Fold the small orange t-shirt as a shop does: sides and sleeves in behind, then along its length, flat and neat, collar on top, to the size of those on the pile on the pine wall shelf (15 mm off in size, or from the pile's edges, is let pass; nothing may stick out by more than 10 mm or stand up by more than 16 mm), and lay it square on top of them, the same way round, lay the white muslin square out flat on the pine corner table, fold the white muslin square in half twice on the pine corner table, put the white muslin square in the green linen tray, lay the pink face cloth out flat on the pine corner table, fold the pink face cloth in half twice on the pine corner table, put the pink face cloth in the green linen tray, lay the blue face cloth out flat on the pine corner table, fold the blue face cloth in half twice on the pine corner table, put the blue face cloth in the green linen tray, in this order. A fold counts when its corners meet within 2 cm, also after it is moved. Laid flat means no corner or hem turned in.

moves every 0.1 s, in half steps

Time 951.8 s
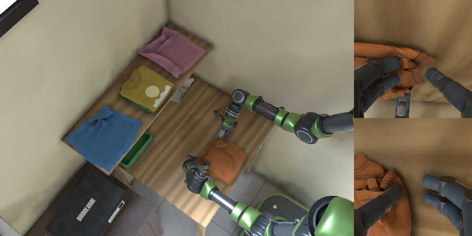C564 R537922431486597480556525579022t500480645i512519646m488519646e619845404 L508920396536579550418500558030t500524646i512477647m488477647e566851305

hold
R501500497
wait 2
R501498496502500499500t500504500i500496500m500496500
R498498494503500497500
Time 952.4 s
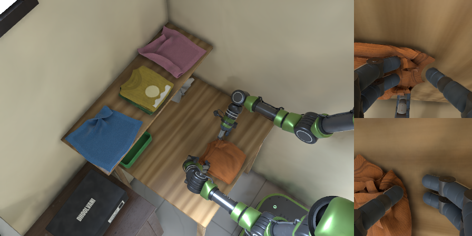C564 R537922431486597480556524579022t500480645i512519646m488519646e618845404 L508920396536579550418500558030t500524646i512477647m488477647e566851305

Rt500504500i500496500m500496500
R496500495503500497500t500504500i500496500m500496500
R497500492506500498500t500504500i500496500m500496500
R497500492506500498500t500504500i500496500m500496500
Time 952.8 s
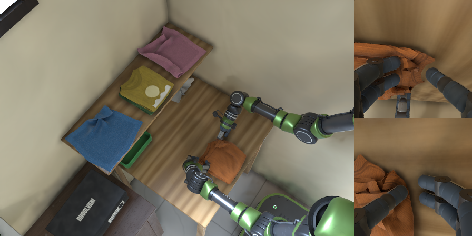C564 R536922431487598482556522580011t500485645i512514646m488514646e618845404 L508920396536579550418500558030t500524646i512477647m488477647e566851305

R497498492505500496500t500504500i500496500m500496500
R496498493t500504500i500496500m500496500
R496498493503500497500t500504500i500496500m500496500
R497500492504500499500t500504500i500495500m500495500
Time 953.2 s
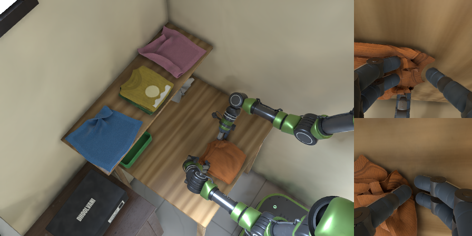C564 R535922430489598484557519580002t500490645i512510646m488509646e618845403 L508920396536579550418500558030t500524646i512477647m488477647e566851305

R498498494504500499500t500504500i500495500m500495500
Rt500504500i500495500m500495500
R501498497t500504500i500495500m500495500
Rt500504500i500495500m500495500
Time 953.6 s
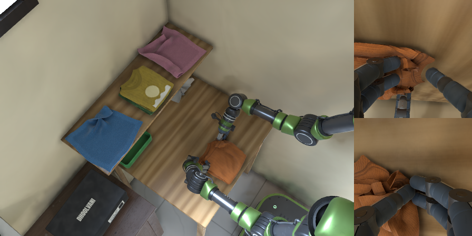C564 R535922429490598486557518580000t500494645i512505647m488505647e618845402 L508920396536579550418500558030t500524646i512477647m488477647e566851305

Rt500505500i500495500
Rt500512494i500490495m500490495
Rt500524485i500481489m500481489
Rt500532477i500474483m500473483
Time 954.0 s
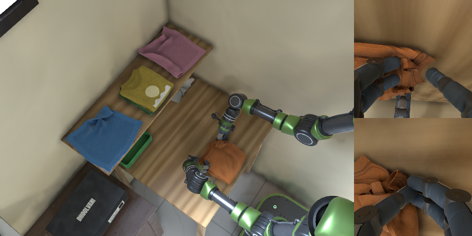C564 R535922429490598486557518580000t500497645i512502646m488502646e618845402 L508920396536579550418500558030t500524646i512477647m488477647e566851305

Rt500529479i500475485m500475485
Rt500526481
Rt500521485i500482489m500482489
Rt500517488m500485491
Ri500486491
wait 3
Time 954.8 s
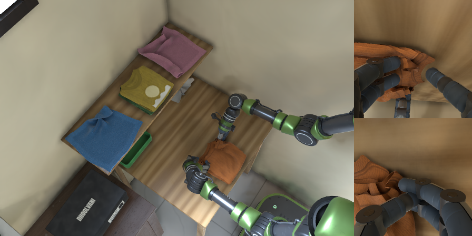C564 R535922429490598486557518580000t500507639i512493642m488493642e618845402 L508920396536579550418500558030t500524646i512477647m488477647e566851305

R505492502496500501500
R510484503493500504500
R513478506492500507500
R517478507490502508500
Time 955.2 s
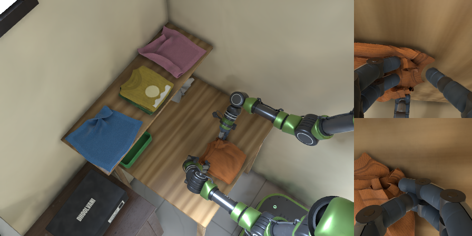C564 R536920430487598483556521580000t500507639i512493642m488493642e619846403 L508920396536579550418500558030t500524646i512477647m488477647e566851305

R521480512489504506500
R524482515489508506500
R525484519489510506500
R527486518489510504500t500488506i500511505m500511505
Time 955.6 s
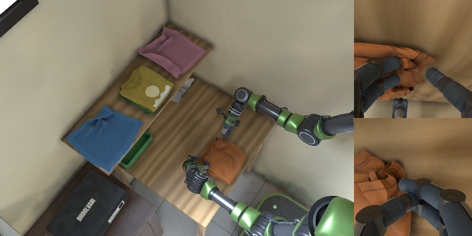C564 R539918432483596478559528576000t500507639i512493642m488493642e622846403 L508920396536579550418500558030t500524646i512477647m488477647e566851305

R520490514491508503500
Rt500488505i500511505
Rm500509504
R504498499
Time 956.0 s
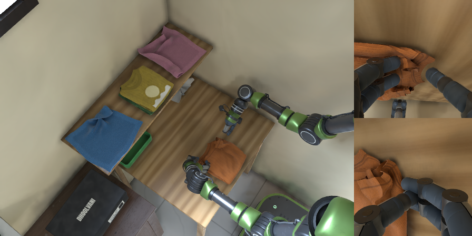C564 R541917434482595475561531573000t500504641i512495643m488495643e623847404 L508920396536579550418500558030t500524646i512477647m488477647e566851305

Rm500510504
Ri500510504
Rt500489503
Ri500510505
Ri500511505m500511505
Rt500491503i500510505m500510505
Ri500511505m500511505
Rt500491503
hold
Rt500491503
Rt500491503
Rt500491502
hold
R500494494502500499500t500487503i500516507m500516507 L501496497
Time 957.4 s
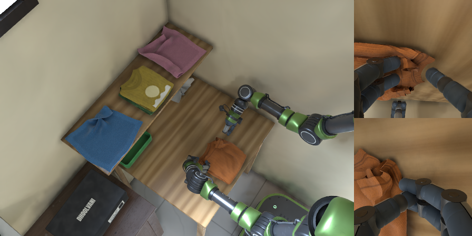C564 R541917434482595475561531573000t500502639i512493642m488493642e623847403 L508920396536579550418500558030t500524646i512477647m488477647e566851305

R499488484506500498500t500468507i500529510m500530510 L499490496
R498480475510498499500t500447506i500555511m500555511 L498486494
R500476468512498498500t500436505i500572508m500572508 L496482495
R499472466514498497500t500443502 L496480495
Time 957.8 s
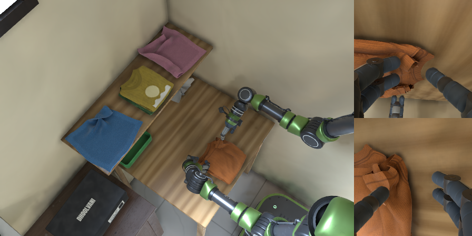C564 R541914430483596479560527575075t500452646i512544653m488544653e625848400 L507918396536579550419500558030t500524646i512477647m488477647e566851305

R499472465514498497500t500472496i500532495m500532495 L494480494
R497474465514498497500t500490498i500511496m500511496 L493480492
R496478463514498497500t500497500i500502497m500502497 L492480490501500502500
R496480463512498498500t500500501 L490482489
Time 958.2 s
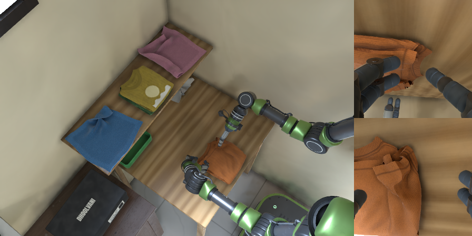C564 R540910425485598487560520578110t500435643i512562648m488562648e628850395 L506915395535579550418500558030t500524646i512477647m488477647e567851304

R497484459512498498500m500499499 L487482487503500503500
R495490460512498498500t500501501i500500499 L484482484
R493494456510500499500t500501501 L483482482503500503500
R493498456510500499500t500501501 L483482480
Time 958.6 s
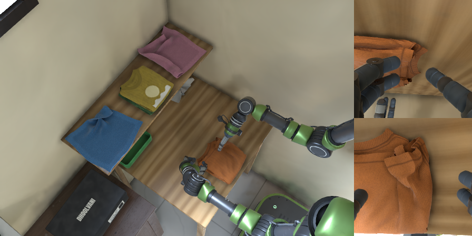C564 R539909420486599492559515579108t500436644i512562647m488561648e630851391 L504913393534579551418498558030t500524646i512477647m488477647e567851303

R493500456510500499500t500501501i500499500 L481482481501500504500
R493500456510498499500t500501501 L480482479501500504500
R493500454510498499500 L480484479503500503500
R493500454510498499500t500501501m500499499 L480484479503500503500
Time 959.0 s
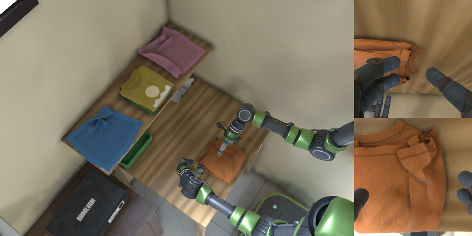C564 R538909412487599498559509580107t500437645i512561647m488561648e632852388 L500910389533579552419496558030t500524646i512477647m488477647e567851302

R493500454510498499500 L480484479503500503500
R493500454510498499500t500501500 L480482479501500504500
R493502456510498499500 L480482479503500503500
R493502456510498499500 L480484479503500503500
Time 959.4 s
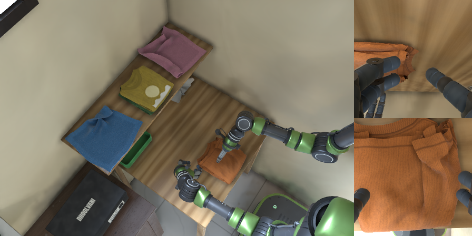C564 R537910405488599504558504581105t500438645i512561647m488560647e634852386 L497908386532578553419493558030t500524646i512477647m488477647e566851301

R493500456510500499500 L478484478504500505500
R495500460508500499500 L482486483
L489488487
L496494493
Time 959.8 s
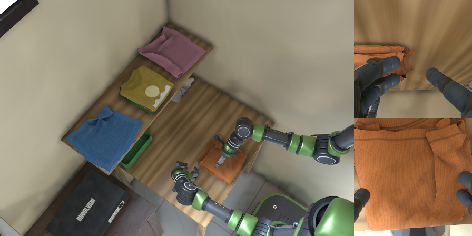C564 R536910400489599508558500581105t500439645i512561647m488560647e635853384 L494906384530578554419491558030t500524646i512477647m488477647e566851301

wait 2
R502498499
hold
L502498499
L502496499
R502498499e498510501 Le500510500
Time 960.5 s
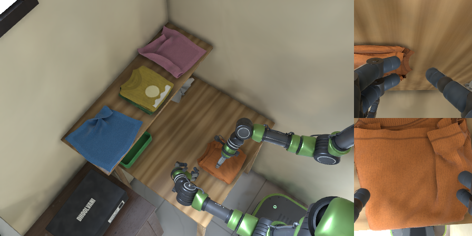C564 R536910399489599508558500581105t500439645i512561647m488560647e635853384 L494906384530578554419491558030t500524646i512477647m488477647e566851301

Re498520501 Le500520500
Re498528501 Le502530499
R502496499e496534501 Le502536499
Re496540501 Le500542500
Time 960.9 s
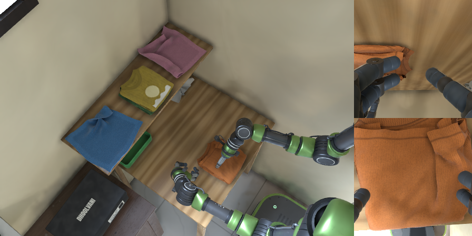C564 R536910399489599508558500581105t500439645i512561647m488560647e635856384 L493905384530578554419491558030t500524646i512477647m488477647e566855300

Re494546502 Le500546500
Re492550503 Le500552500
Re492554503 Le498554501
Re491556503 Le496556501
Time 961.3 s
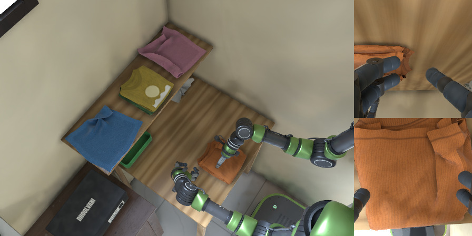C564 R536910399488599508558500581105t500439645i512561647m488560647e634864384 L494906384530578554419491558030t500524646i512477647m488477647e566863300

Re489556504 Le495556504
Re487556505 Le495556504
Re487556505 Le493556504
Re485556505 Le491556505
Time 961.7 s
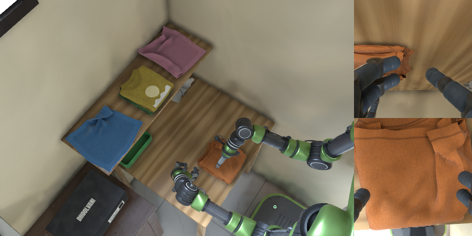C564 R536909399488599508558500581105t500439645i512561647m488560647e633873384 L494906384530578554419491558030t500524646i512477647m488477647e566872300

Re485552505 Le491552505
R502500499e485548505 Le491548505
Re485540505 Le491542505
Re487534505 Le491534505
